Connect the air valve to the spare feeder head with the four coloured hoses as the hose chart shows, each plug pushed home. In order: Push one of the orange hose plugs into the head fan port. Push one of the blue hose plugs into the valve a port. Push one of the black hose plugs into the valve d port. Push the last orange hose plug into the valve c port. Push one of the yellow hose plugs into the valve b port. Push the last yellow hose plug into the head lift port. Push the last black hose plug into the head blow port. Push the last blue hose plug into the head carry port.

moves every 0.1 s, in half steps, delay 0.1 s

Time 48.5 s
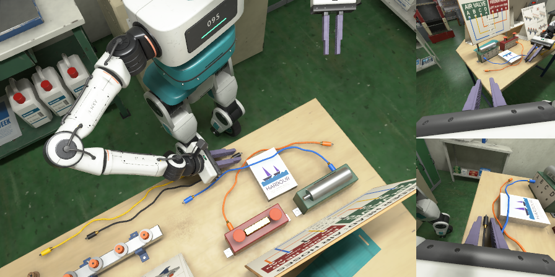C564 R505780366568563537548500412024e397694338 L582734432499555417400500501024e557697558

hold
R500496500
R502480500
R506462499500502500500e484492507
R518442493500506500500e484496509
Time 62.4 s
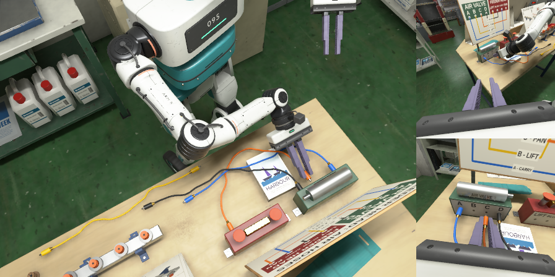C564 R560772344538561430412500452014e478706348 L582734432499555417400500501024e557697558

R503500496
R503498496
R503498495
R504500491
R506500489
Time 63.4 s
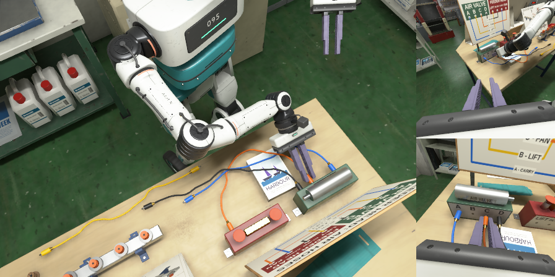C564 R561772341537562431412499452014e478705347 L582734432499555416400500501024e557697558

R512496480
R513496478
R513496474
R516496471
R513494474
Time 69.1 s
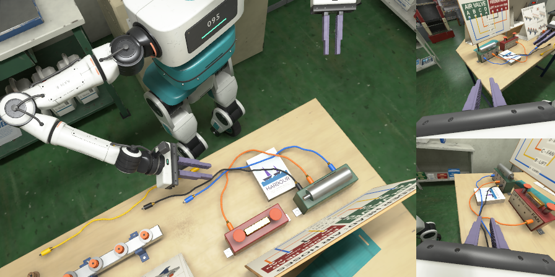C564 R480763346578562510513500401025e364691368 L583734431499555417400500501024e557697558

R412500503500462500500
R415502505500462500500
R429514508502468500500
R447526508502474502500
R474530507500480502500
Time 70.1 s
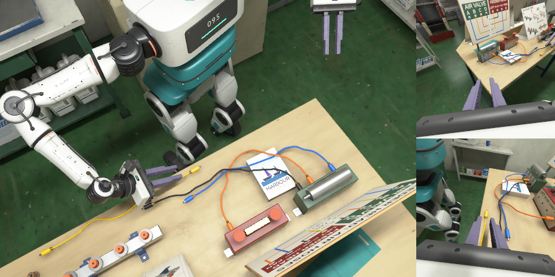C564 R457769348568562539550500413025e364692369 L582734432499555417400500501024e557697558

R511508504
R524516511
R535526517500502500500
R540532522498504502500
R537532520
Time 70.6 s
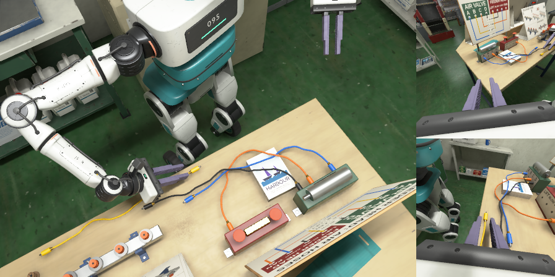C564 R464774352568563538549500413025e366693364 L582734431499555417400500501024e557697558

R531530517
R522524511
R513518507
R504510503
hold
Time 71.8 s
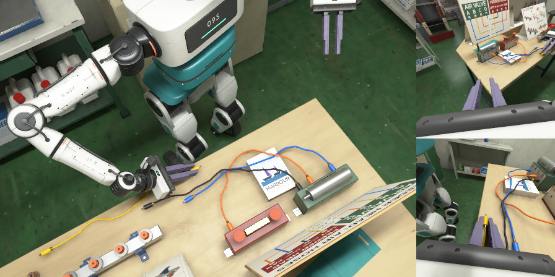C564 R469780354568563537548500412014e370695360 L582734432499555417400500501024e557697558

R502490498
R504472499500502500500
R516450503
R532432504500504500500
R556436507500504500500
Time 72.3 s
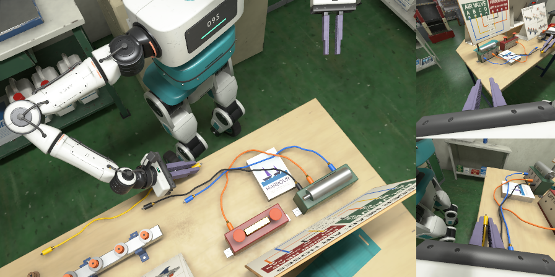C564 R473770355569563536547500411013e368693362 L582734432499555417400500501024e557697558

R582454510
R600472512502502498500
R606482511500504498500
R606486511
R606488511500504500500e578512436
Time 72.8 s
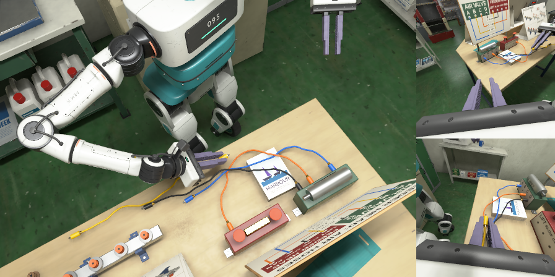C564 R500762358569563535545500411013e382697347 L582734432499555417400500501024e557697558

R606492509500506500500e590504441
R606496509500506500500
R600500508500512500500
R593500504498520500500
R581500504498526500500
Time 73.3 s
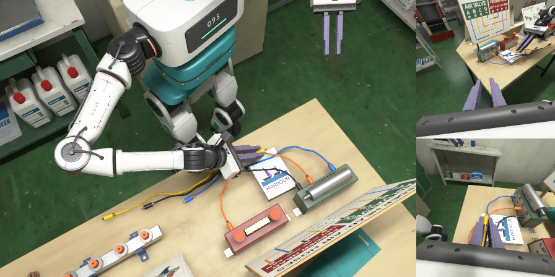C564 R528760361572563528536500407013e408697334 L583734431499555417400500501024e558697558

R566502505500528500500e560506486
R556502503500530498500e551526492
R551504500500534498500e550538496
R551502498500536500500e553548499
R550500496500538500500e559550502
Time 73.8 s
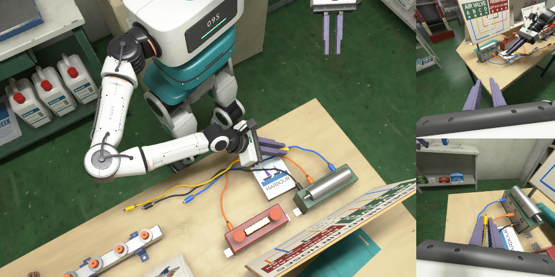C564 R545761362577563506508500400013e424704331 L582734432499555417400500501024e557697558

R544500493500540498500e566546507
R540502492498540498500
R535502491498540500500
R529504489500540500500e573522515
R526506491500538500500e572516517
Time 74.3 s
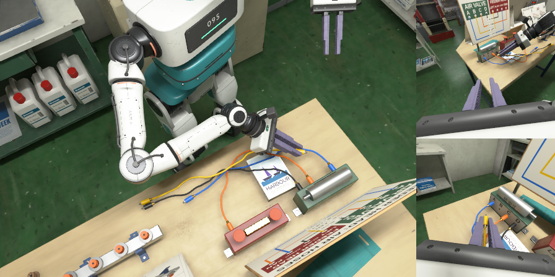C564 R556761360574563477470500405013e443714334 L583734431499555417400500501024e558697558

R524506491500538500500e571518521
R520510490500538500500
R520510490500538500500
R520510490500538500500e569514534
R519512487500538500500e571494533
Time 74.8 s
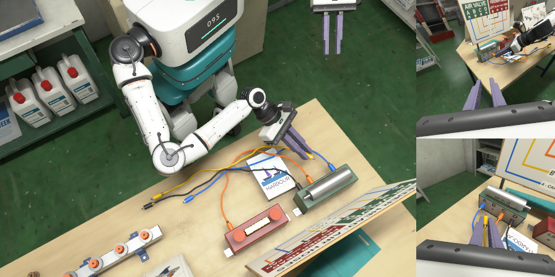C564 R562764357561563452438501422013e462720342 L582734431499555417400500501024e558697558

R520516484498536500500e571476531
R520520480500536502500e569474534
R522524474500536502500e563482539
R519526475500530500500e552490537
R514522480500522500500e535492528
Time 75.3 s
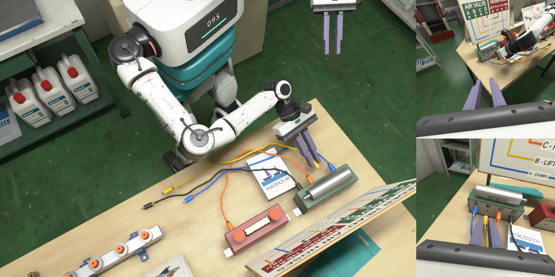C564 R568770351541563434415500447013e480715352 L583734432499555417400500501024e558697558

R509512487500514500500e521496518
R505504495
hold
hold
hold
R500500500
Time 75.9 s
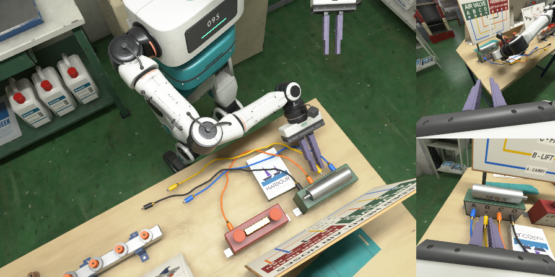C564 R569771349537563432412500452013e483714354 L582734432499555417400500501024e557697558

R501500496e502490498
R501500494e503484496
R503500495e504484499
R503500495e502486498
R504500493e502484498
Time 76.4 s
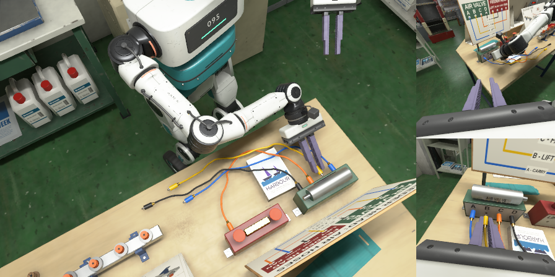C564 R569772348537563432412500452013e483711354 L583734432499555417400500501024e557697558

R506500491e502484498
R506498489e506486501
R506500491e504488501
R507498487
R507498485
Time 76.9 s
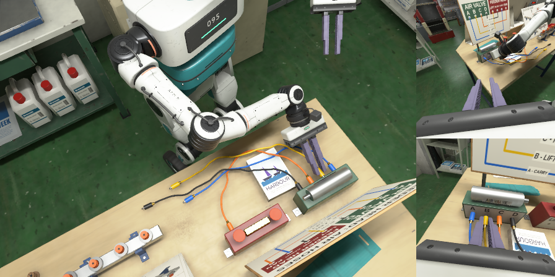C564 R570772346537563432412500452013e484707354 L582734432499555416400500501024e557697558

R508498481
R510496480
R511496476
R513496474
R514496470
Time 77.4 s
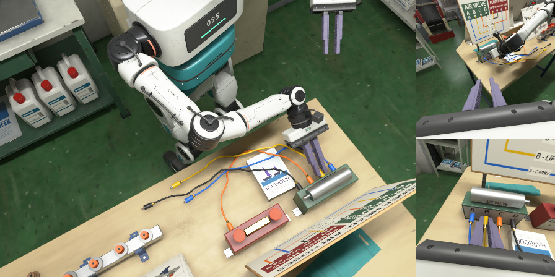C564 R571772344536565433412499452013e484707354 L582734432499555416400500501024e557697558

R514494472
R517494469
R502504498500500500500
hold
hold
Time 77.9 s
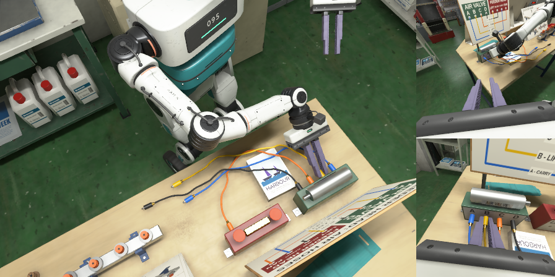C564 R571772344536565433412499452013e485707354 L583734431499555417400500501024e558697558

hold
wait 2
R500502500
R500502502
hold
hold
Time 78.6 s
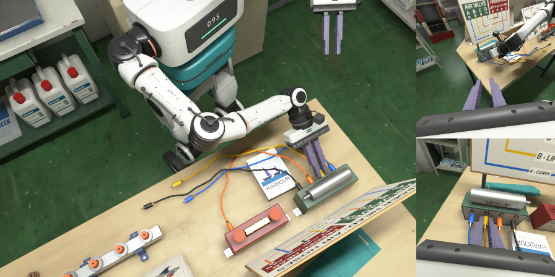C564 R571772344536565433412499452013e484707354 L582734431499555417400500501024e558697558

hold
R499502504502500500511
hold
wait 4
R498492502500498500500
R494476507500496500500
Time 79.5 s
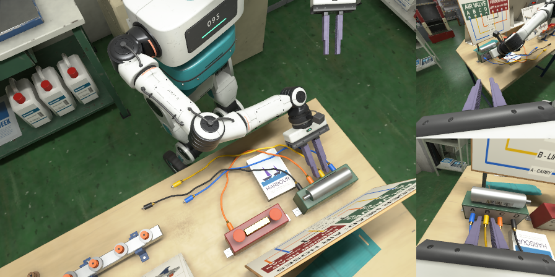C564 R571772345536565434412499452024e484707353 L582734432499555417400500501024e557697558

R485456515498490500500
R470438518498482498500
R448436514498474498500
R428444504498470498500
R415456495499468496500e389458435
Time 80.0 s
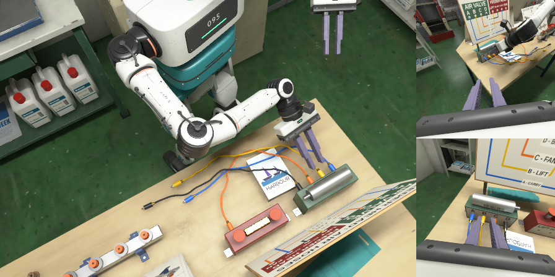C564 R562758349548564440422500438024e470698341 L583734432499555416400500502024e557697558

R408466490499468496500
R406472489498466498500
R407474487498466498500
R405474487498468498500
R404472489496468497500e317484508
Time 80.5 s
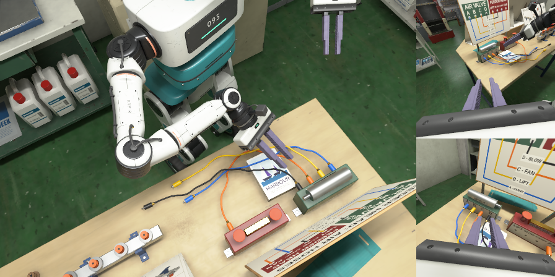C564 R537749346567561457445502416024e428692330 L582734431499555416400500502024e557697558

R404474489498466498500
R404474489498466498500
R410476490498468498500
R426476491498474498500
R436480491499476496500
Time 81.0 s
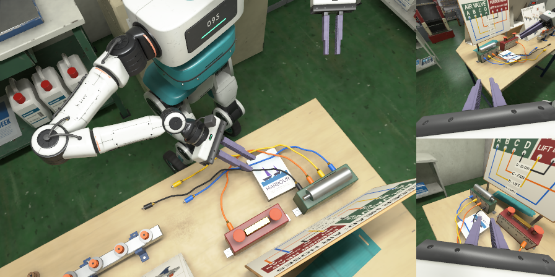C564 R511741343579558479473501404024e381694348 L582734431499555416400500502024e557697558

R436482491500476498500
R435480489498478498500
R438482492498478498500e452528566
R448484496498480498500
R464488497498484500500
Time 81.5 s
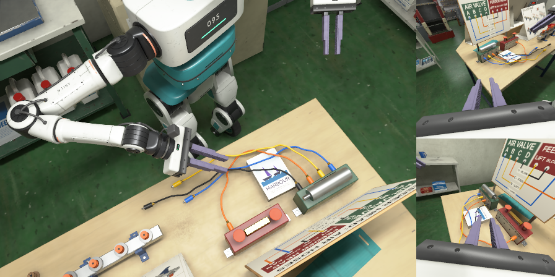C564 R493736341583555495494500400024e365702368 L582734432499555417400500502024e558697558

R482496498500492500500
hold
hold
hold
B500500497
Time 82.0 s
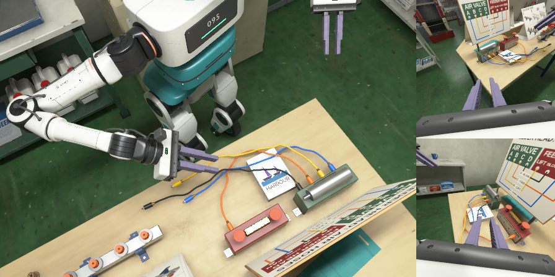C564 R490735341584555499499500400024e364703369 L582734431499555417400500501024e558697558

B500500489
B500500476
B500500462
R498500500 L498500498 B500500450
B500500441
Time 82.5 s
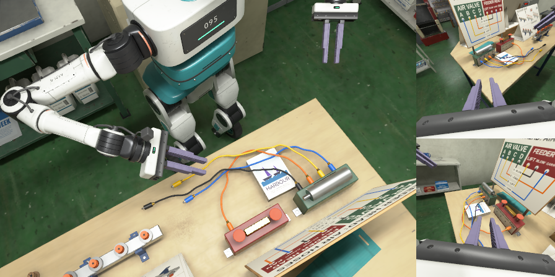C564 R476735339583555490488500401024e354703381 L579734418489555417401500513024e568697547

R498500500 B500500434
B500500429
L500500498 B500500428
B500500429
L500500500 B500500432
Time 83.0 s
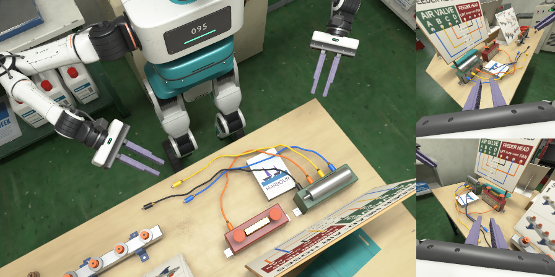C564 R443735340577555468461500408024e337703414 L563734389468555423408500539024e588697516

B500500439
B500500448
B500500458
R502500500 L502500502 B500500470
B500500484
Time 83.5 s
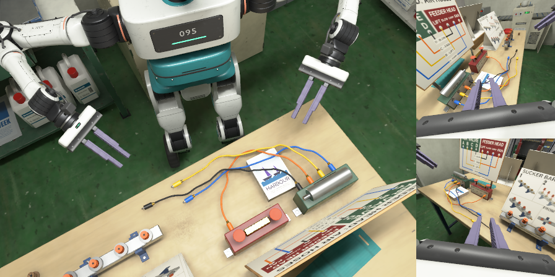C564 R421735346570555454445500417024e331703439 L548734372454555431417500555024e597697492

R502500498 L504500503
R502500498
hold
hold
L482506496500502500500
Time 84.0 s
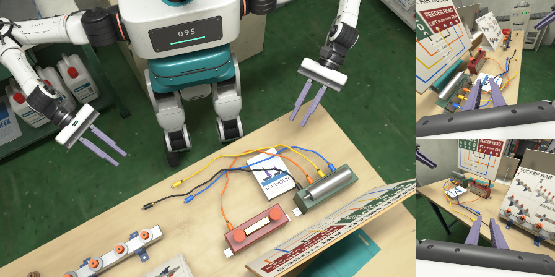C564 R421735346570555453444500417024e331703439 L548734372453555431417500556024e597697492

L463514491500506500500
L442522484500510498500
L423528478502512498500
L411532476502514498500
L407534475500514500500
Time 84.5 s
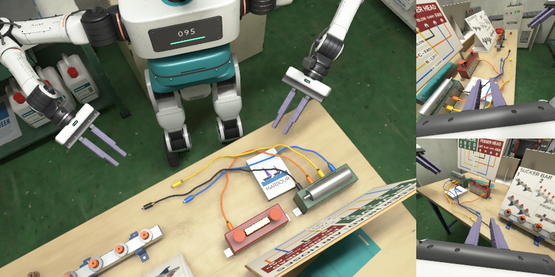C564 R421735346569555453444500417024e331703439 L531741367448556436423500564024e602695475

L405534477500516500500
L403534476500516498500
L405534475502514498500e497508381
L407534475502514498500
L407534475500514498500
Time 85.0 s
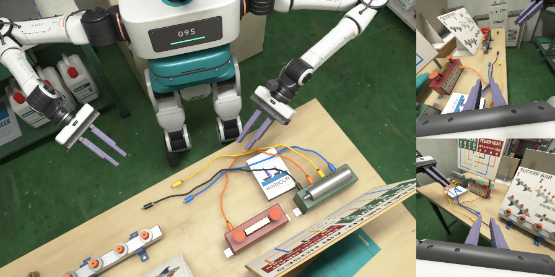C564 R421735346569555453444500417024e331703439 L504750360439558445433500575024e602698443

L405534475500514500500
L407534473500514498500
L409534474500514498500e450528404
L415534477500514500500e448520416
L427534479500512498500e449522430
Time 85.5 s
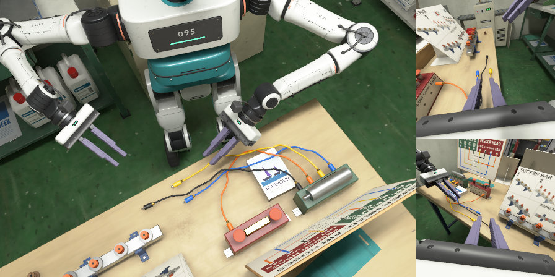C564 R421735346569555453444500417024e331703439 L478760353432558455445500583024e590706415

L445536481500510498500
L460534484500508500500
L476530489500504500500
L487524493500502500500
hold
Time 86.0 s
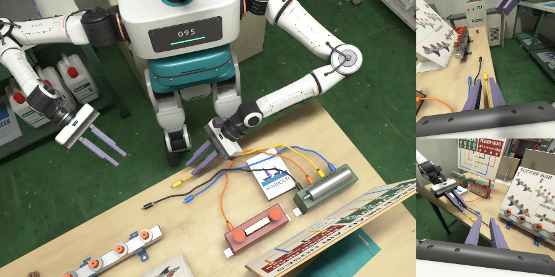C564 R421735346569555453444500417024e331703439 L467768349430559460450500587024e581711406

L500504500
hold
hold
L489506492
L476516485
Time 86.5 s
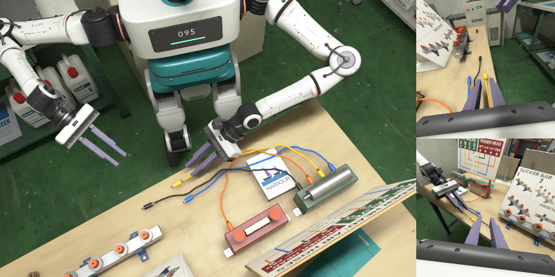C564 R421735346570555453444500417024e331703439 L466769349430559460450500587024e580712405

L465524481
L460530478500498498500
L464530478
L471530482e467516481
L480524488e476510487
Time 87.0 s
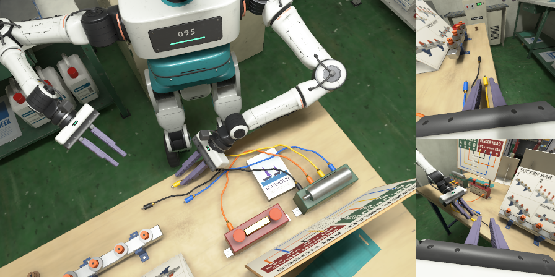C564 R421735346569555453444500417024e331703439 L457777343431560460450500586024e570719399

L487518493e485512495
L495510497e494508499
Le500506502
hold
hold
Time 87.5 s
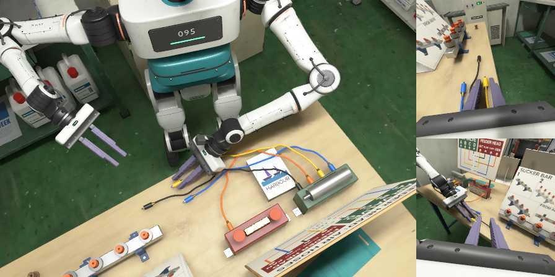C564 R421735346570555453444500417024e331703439 L455780342431560459450500586024e568721399

L500500500500500500476
hold
hold
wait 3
L500498500
L502482498
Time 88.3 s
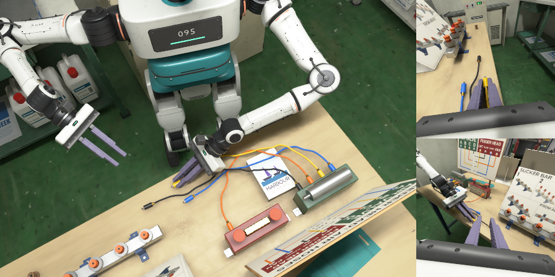C564 R421735346570555453444500417024e331703439 L455780342431560459450500586013e568721399

L508462500500496500500
L521442498500492500500
L531430496500486500500e528474512
L548446493502476500500e532492523
L562470488502466500500e531514531
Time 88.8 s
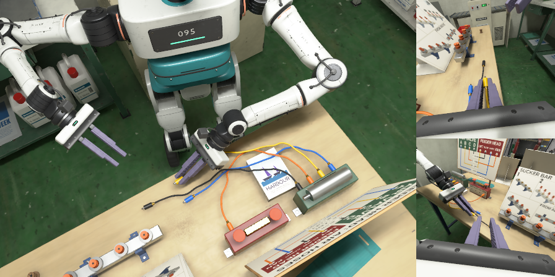C564 R421735346570555453444500417024e331703439 L461766342435560454442500582013e575716402

L564484486500462502500e526522532
L562488486500462502500
L562490486500464500500
L562494484500464500500
L560496486500462500500
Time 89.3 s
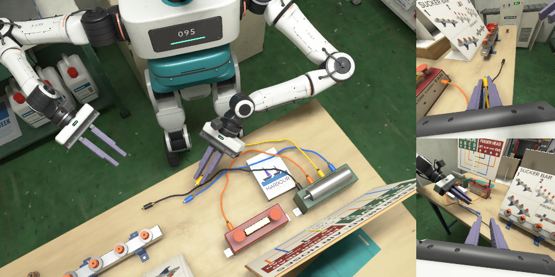C564 R421735346570555453444500417024e331703439 L479762338454560434418499557013e580722409

L558498485500462498500
L556500487500462498500
L555500489498464500500e494510501
L553502490498466500500e498480487
L551504490500466500500e499436465
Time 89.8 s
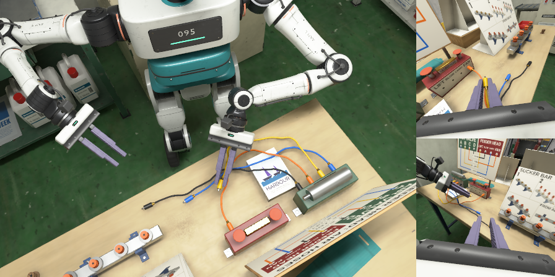C564 R421735346570555453444500417024e331703439 L495762335480559422403499524013e579724410

L553506490502464498500e492428458
L555508489502462498500e484456466
L553510488500462500500e482488478
L551510488500464500500e481502484
L550512486500464500500
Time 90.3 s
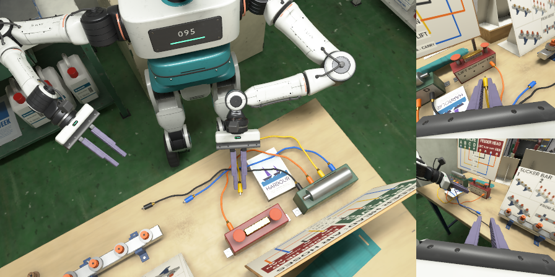C564 R421735346570555453444500417024e331703439 L509764331508559420401499490013e576714402

L546516483500462500500e471510480
L541522478500464500500e467496473
L536526475502468500500e463488470
L527524479502474500500e470490476
L519520486500482500500e475496483
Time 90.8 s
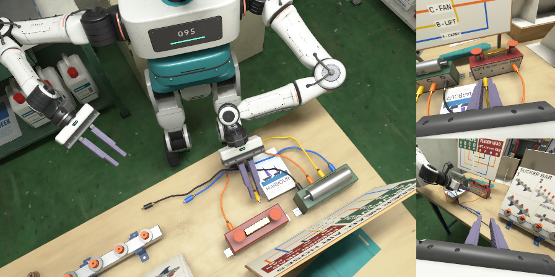C564 R421735346569555453444500417024e331703439 L521769326534560427410499457013e568714396

L510512492500490500500
hold
L500500500500500500500
hold
hold
L500500498
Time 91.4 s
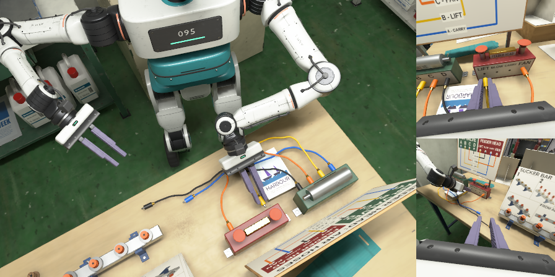C564 R421735346570555453444500417024e331703439 L523771324539560430413499451013e566714395

L503500496e499486496
L505500495e499480494
L503498495e497480493
L504498493e499484496
L506500491e499484496
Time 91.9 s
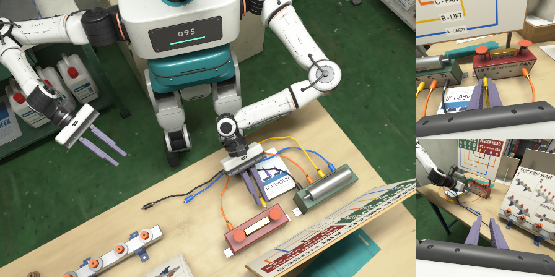C564 R421735346570555453444500417024e331703439 L524771323539560430413500452013e566709393

L506500491e499484496
L506500491e497484495
L506498491
L506498489
L507498485
